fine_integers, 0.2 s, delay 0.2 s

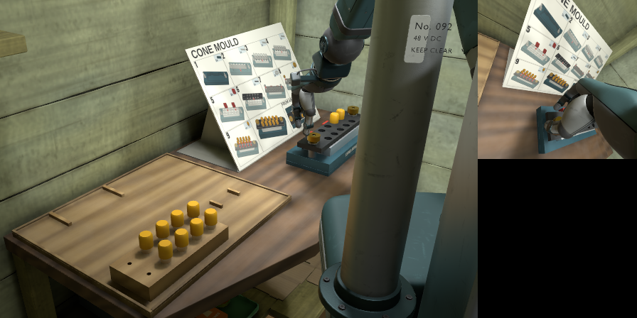R 568 213 117, 1 0 -100, 93 37 1, 15, tips 15 26 124, 15 69 126, 6 43 74. Base. Camera -421 262 515, 89 8 -44, 10 -100 1
56799,21302,11715,17651,25905,54,1526,1494,2574,12395,1488,6863,12569,632,4337,7420,0,0,0

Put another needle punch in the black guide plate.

47602,26446,11165,15518,27307,-114,1534,1504,2548,12398,1464,6868,12569,621,4343,7438,0,1,-2
